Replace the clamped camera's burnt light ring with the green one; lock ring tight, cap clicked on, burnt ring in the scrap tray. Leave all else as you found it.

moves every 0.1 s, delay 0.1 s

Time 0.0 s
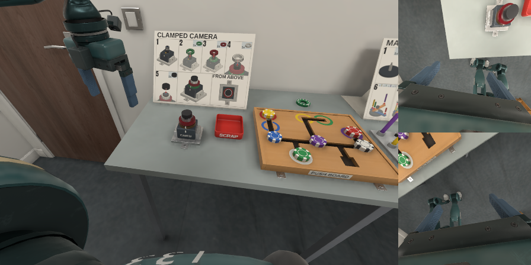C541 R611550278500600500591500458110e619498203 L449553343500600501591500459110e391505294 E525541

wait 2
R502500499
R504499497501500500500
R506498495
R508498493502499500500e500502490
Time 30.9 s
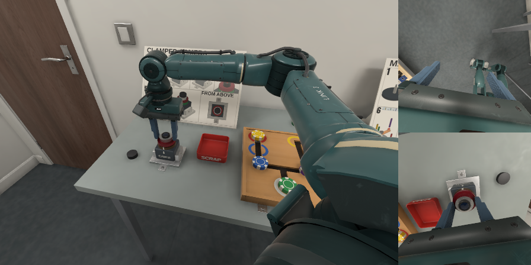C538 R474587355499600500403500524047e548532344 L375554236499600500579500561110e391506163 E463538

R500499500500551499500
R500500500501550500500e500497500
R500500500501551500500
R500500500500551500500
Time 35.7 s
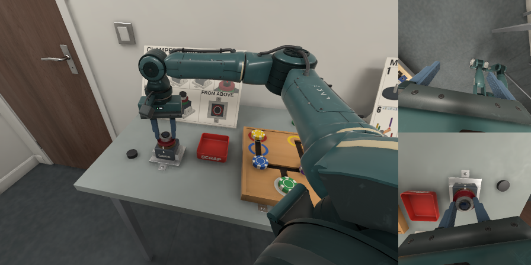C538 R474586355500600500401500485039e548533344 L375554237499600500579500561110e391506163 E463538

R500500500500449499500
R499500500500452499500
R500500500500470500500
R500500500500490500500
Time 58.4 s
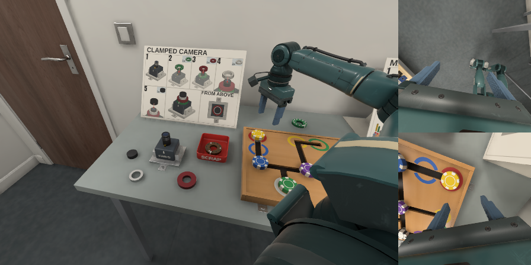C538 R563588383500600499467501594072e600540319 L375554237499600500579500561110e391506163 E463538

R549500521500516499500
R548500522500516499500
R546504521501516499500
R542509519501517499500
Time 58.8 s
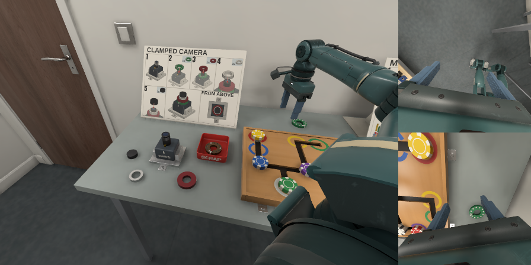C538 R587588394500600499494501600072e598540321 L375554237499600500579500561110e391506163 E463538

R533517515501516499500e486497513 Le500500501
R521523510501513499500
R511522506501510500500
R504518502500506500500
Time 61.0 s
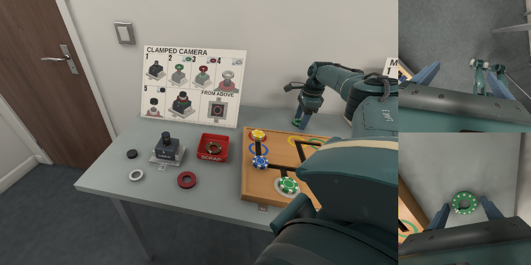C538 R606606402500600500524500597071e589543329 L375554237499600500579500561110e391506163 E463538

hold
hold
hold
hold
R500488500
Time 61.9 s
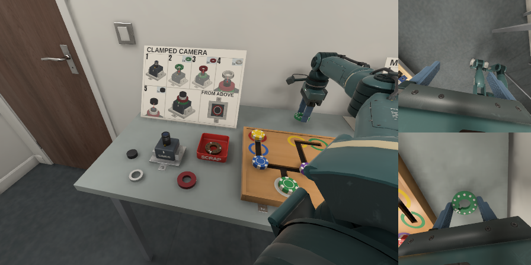C538 R606596401500600500525500597055e590540328 L375554237499600500579500561110e391506163 E463538

R472462490500502500500
R461477486500502500500
R454490484500502500500
R450497482499502501500
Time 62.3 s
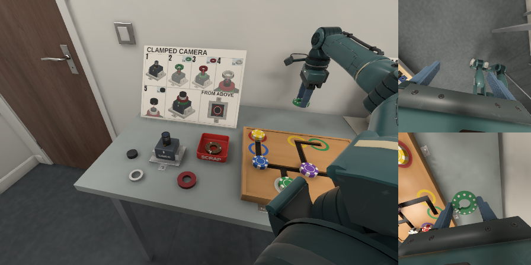C538 R594580398501600501528499596055e595538323 L375554237499600500579500561110e391506163 E463538

R449499482499502501500
R449500482499502501500
R448500482499502501500
R448500481
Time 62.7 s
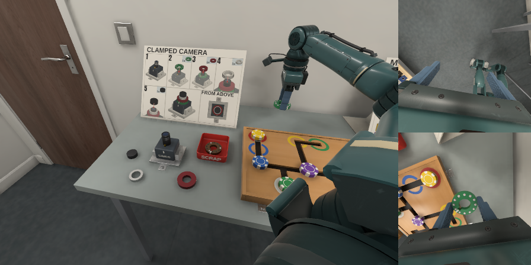C538 R573578390501600501531499595055e598539321 L375554237499600500579500561110e391506163 E463538

R448500481500501501500
R449500482500502501500e490494508
R449500482499502500500e487492510
R449499482499502500500e484491513
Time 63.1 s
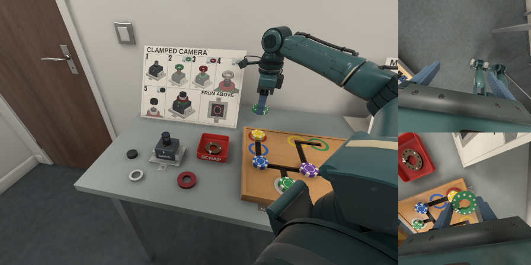C538 R551578382500600501534499594055e595538324 L375555237499600500579500561110e391506163 E463538

R449499482
R449499482500502501500
R449500482
R450499483500501501500
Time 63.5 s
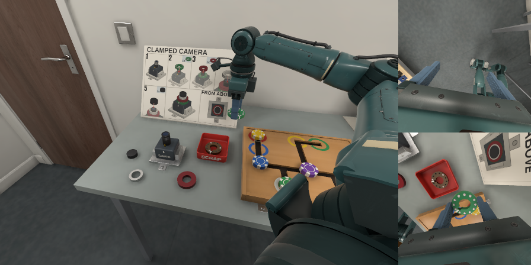C538 R528578374501600500537499593055e587534330 L375554237499600500579500561110e391506163 E463538

R450499482499502500500
R450499482500502500500
R451499483500502501500e466491514
R451499482e464489512
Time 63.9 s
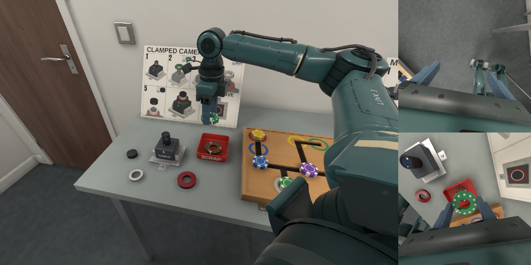C538 R506577366501600500539499592055e574531337 L375554237499600500579500561110e391506163 E463538

R451499483500502501500
R452499483
R457500485500501500500
R467504488500501500500
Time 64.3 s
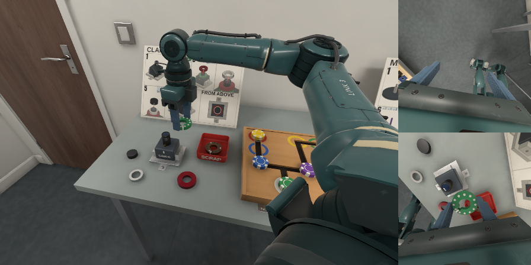C538 R485577359500600500541500591055e557528342 L375554237499600500579500561110e391506163 E463538

R479508492
R491509497
R498508500
R500505500
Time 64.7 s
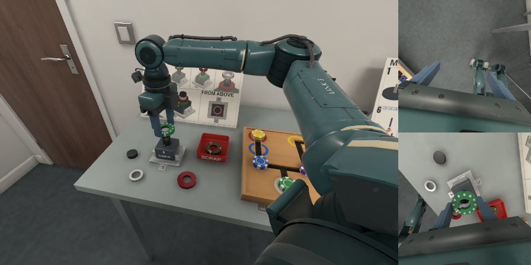C538 R474579355501600500542500591055e548528344 L375554237499600500579500561110e391506163 E463538

hold
hold
hold
R500501500500502500500
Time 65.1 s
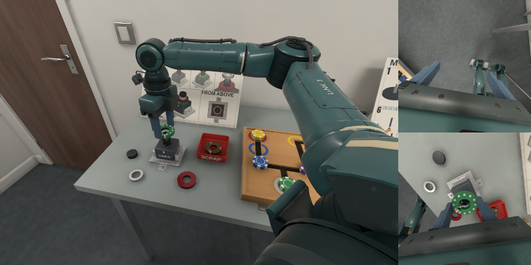C538 R474581355500600500542500591055e548529344 L375554237499600500579500561110e391506163 E463538

R500502500500506500500
R500504500500509500500
R500505500500510500500
R500505500500511500500e500499500
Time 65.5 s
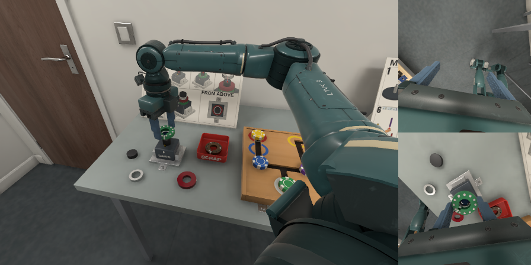C538 R474582355500600500551500586055e548529344 L375554237499600500579500561110e391506163 E463538

R500505500500511500500e500499500
R500504500501511501500e501500500
R500505500500511500500e500501500
R500504501500509500500
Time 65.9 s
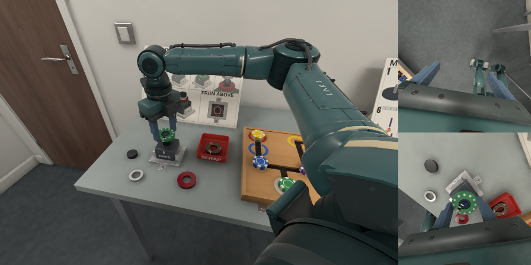C538 R474584355500600500565500576055e548529344 L375555237499600500579500561110e391506163 E463538

R500503500500505500500
R500503500500503500500
R500504500
R500505500
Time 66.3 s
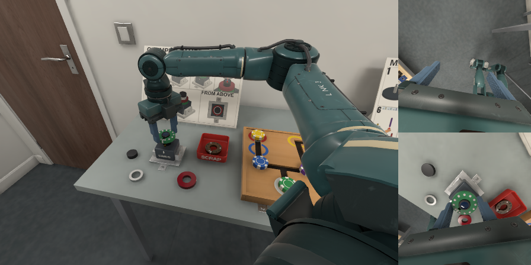C538 R474586355500600500571500570055e548530344 L375554237499600500579500561110e391506163 E463538

R500506500
R500506500
R500505500
R500505500
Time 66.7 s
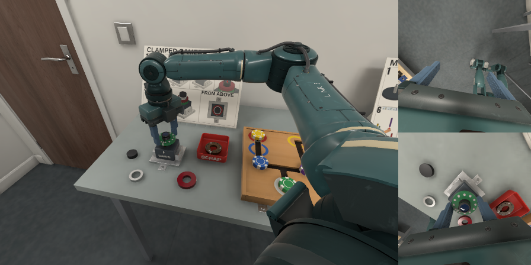C538 R474588355500600500571500571055e548531344 L375554237499600500579500561110e391506163 E463538

R500505500
R500505500
R500505500
R500505500
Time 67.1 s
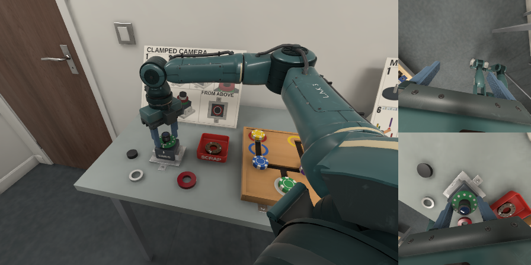C538 R474591355500600500571500571055e548532344 L375554237499600500579500561110e391506163 E463538

R500505500
R500504500
hold
hold
R500500500
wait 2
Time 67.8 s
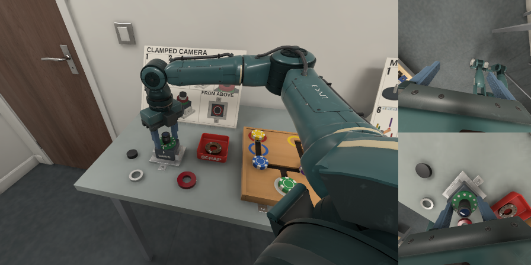C538 R474592355500600500571500571055e548533344 L375554237499600500579500561110e391506163 E463538

hold
R500500500500500500517
hold
hold
hold
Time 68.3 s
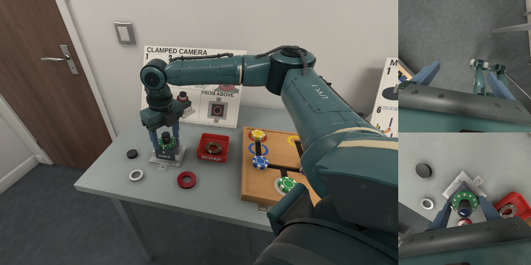C538 R474592355500600500571500571070e548533344 L375554237499600500579500561110e391506163 E463538

R500497500
R500489500
R500481500
R500475500
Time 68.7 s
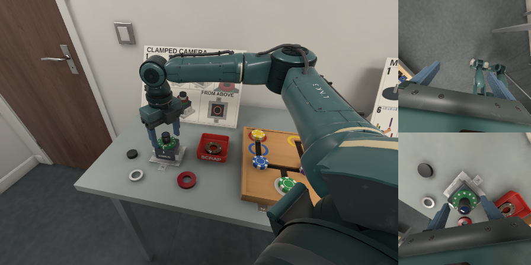C538 R474589355500600500571500571072e548532344 L375554237499600500579500561110e391506163 E463538

R501473498500499500500
R504476493500496500500
R509484486500491500500
R516494476500483500500
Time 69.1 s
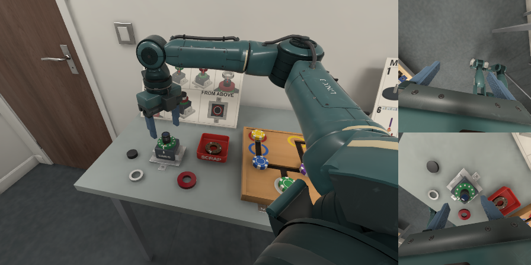C538 R475578353500600500567500574072e549528343 L375554237499600500579500561110e391506163 E463538

R522501467500477500500e524498496
R524505465500475500500
R522508466499475500500
R518513471499475499500
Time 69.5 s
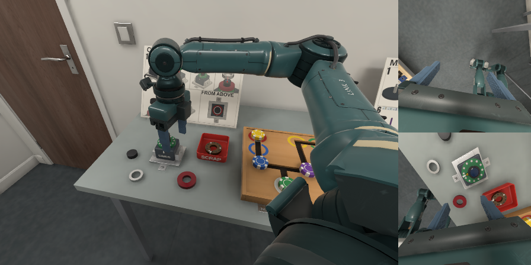C538 R485579339499600501539499592072e558528342 L375554237499600500579500561110e391506163 E463538

R515519477499475499500
R511526484499475500500
R507530489500476500500
R503531494500479500500
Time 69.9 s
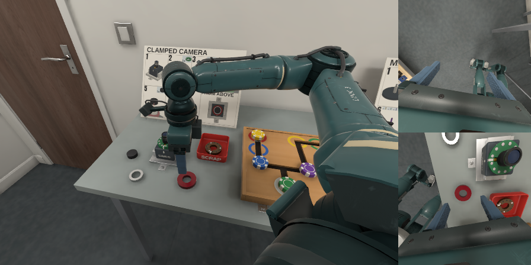C538 R491588330500600500501500600072e564532341 L375554237499600500579500561110e391506163 E463538

R501527498500484500500
R501520500500488500500
R500512500500493500500e498501500
R500505500500497500500
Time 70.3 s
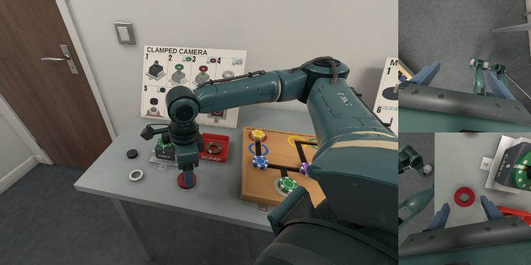C538 R491599329500600500478500598072e565537341 L375554237499600500579500561110e391506163 E463538

R500501500
hold
hold
hold
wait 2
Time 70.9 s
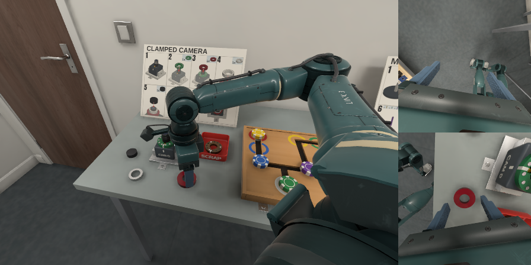C538 R491598329500600500477500597072e565535341 L375553237499600500579500561110e391506163 E463538

R500508500
R500515500
R500516500
R500513500
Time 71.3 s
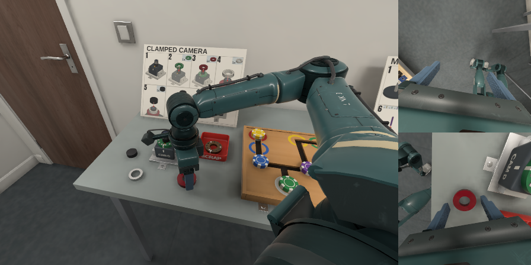C538 R491603329500600500477500597072e564537341 L375553237499600500579500561110e391506163 E463538

R500507500
R500502500
hold
R500500500500500500471
hold
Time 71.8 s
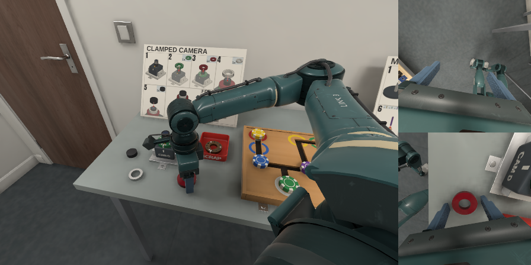C538 R491605329500600500477500597072e564538342 L375553237499600500579500561110e391506163 E463538

hold
hold
hold
hold
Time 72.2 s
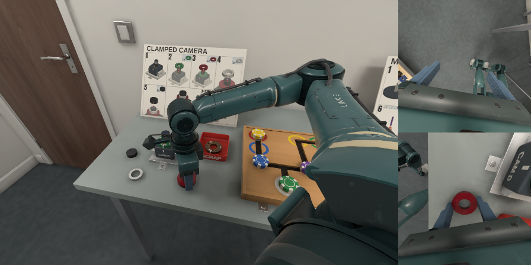C538 R491605329500600500477500597054e564538342 L375553237499600500579500561110e391506163 E463538

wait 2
R500488500500499500500
R500475500500498500500
R499463500500497500500
R498455503500495500500
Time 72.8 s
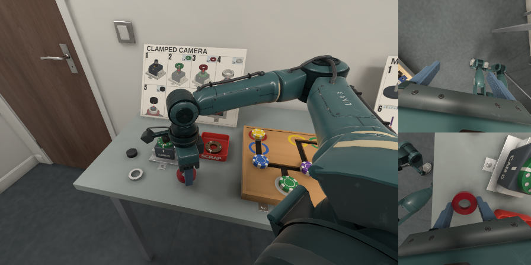C538 R491598329500600500475499597054e565536341 L375553237499600500579500561110e391506163 E463538

R493454511499494499500e494479499
R486460521499494499500
R479473531500494500500
R475485538501494500500
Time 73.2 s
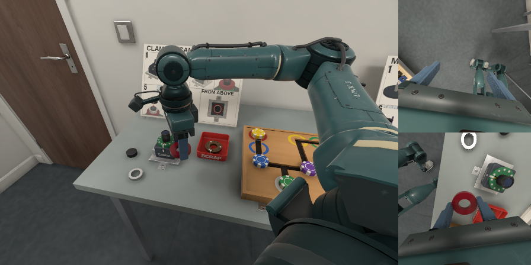C538 R487579336500600499466501594054e562528341 L375553237499600500579500561110e391505163 E463538

R474492540501495500500
R476497537501496500500
R483503527501497500500
R489508518501498500500
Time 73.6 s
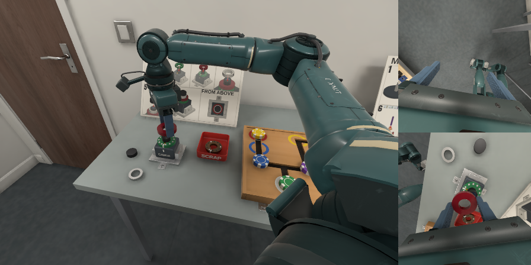C538 R476576352500600500459501591054e551527343 L375553237499600500579500561110e391505163 E463538

R495509509
R498508503e500500500
R500505500
hold
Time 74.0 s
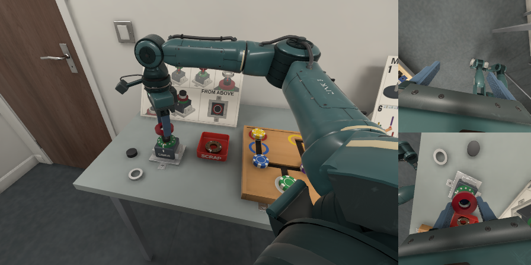C538 R474579355500600500458500591054e548528344 L375553237499600500579500561110e391505163 E463538

hold
R500501500499499500500
R500502500499496500500
R501503500500493501500
R501504500500491501500
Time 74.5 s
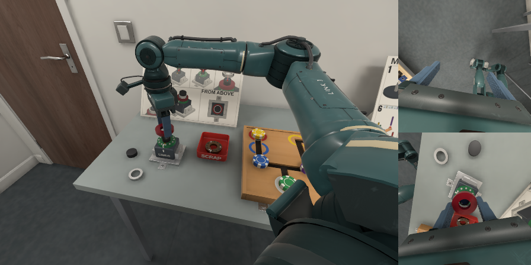C538 R474580355500600500456501590054e548529344 L375553237499600500579500561110e391505163 E463538

R500505500500490500500
R500505500500489500500
R500504500500489500500
R500504500500489500500
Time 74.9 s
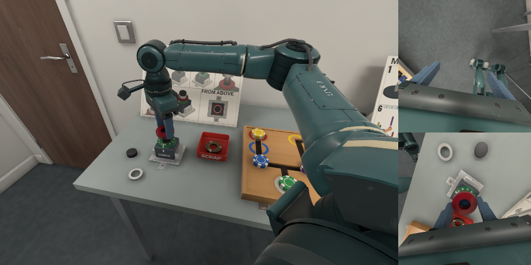C538 R474582355500600500445500583054e548530344 L375553237499600500579500561110e391505163 E463538

R500505500500490500500
R500504500500492500500
R500503500500495500500
R500504500
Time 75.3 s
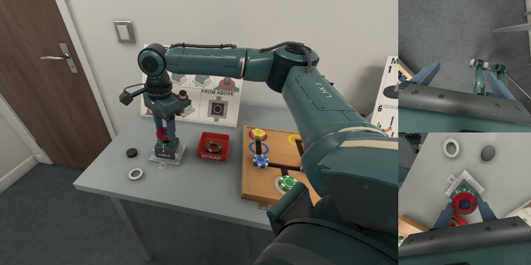C538 R474584355500600500432500573054e548531344 L375553237499600500579500561110e391505163 E463538

R500505500500499500500
R500505500
R500505500
R500505500
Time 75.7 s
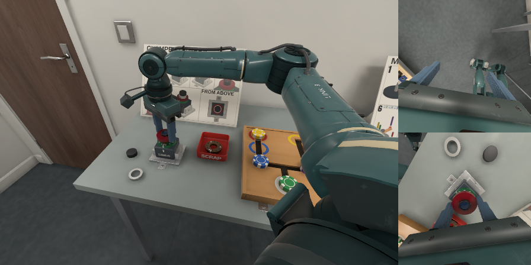C538 R474585355500600500429500571054e548532344 L375553237499600500579500561110e391505163 E463538

R500505500
R500505500
R500505500
hold
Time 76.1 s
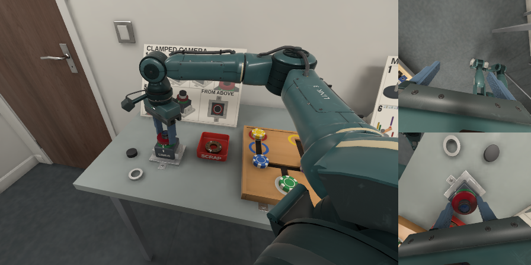C538 R474588355500600500429500571054e548533344 L375553237499600500579500561110e391505163 E463538

hold
R500500500
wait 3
R500500500500500500518
hold
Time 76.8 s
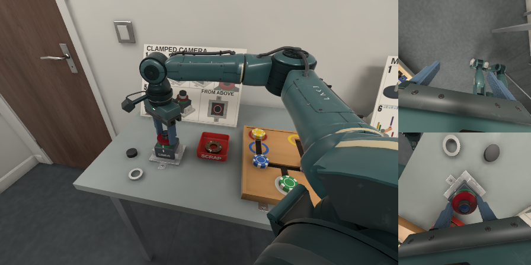C538 R474588355500600500430500571054e548533344 L375553237499600500579500561110e391505163 E463538

hold
hold
hold
hold
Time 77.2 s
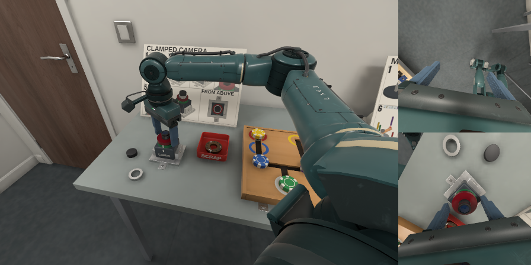C538 R474588355500600500430500571072e548533344 L375553237499600500579500561110e391505163 E463538

R500496500
R500487500
R500479499
R498474498
R493475494500496500484
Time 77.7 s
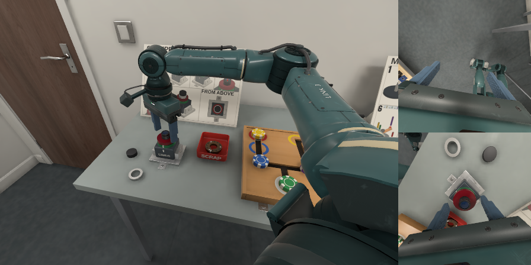C538 R474583355500600500430500571072e548531344 L375553237499600500579500561110e391505163 E463538

R485485484500487500500
R477497475500479500500
R471502470500474500500e472495499
R470506469500472500500
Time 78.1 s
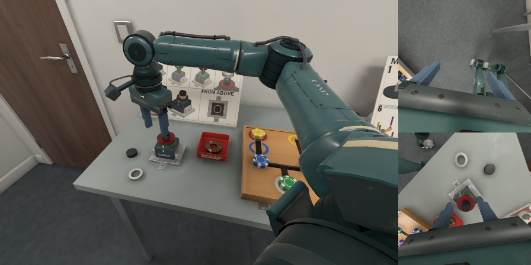C538 R470576350499600500421500561056e542529344 L375553237499600500579500561110e391505163 E463538

R472511471500472500500
R477518476500473500500
R484525483500473500500
R489530488500473500500
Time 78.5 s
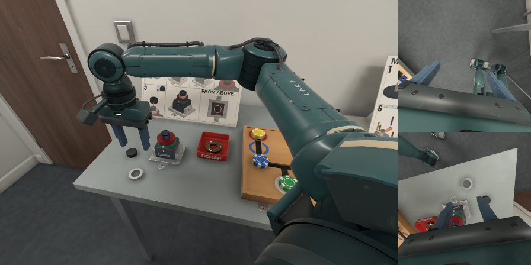C538 R456581336500600500402500518056e530530343 L375553237499600500579500561110e391505163 E463538

R495532494500476500500
R498530498500481501500
R500523500500487501500e501510501
R500514500500492500500e499504500
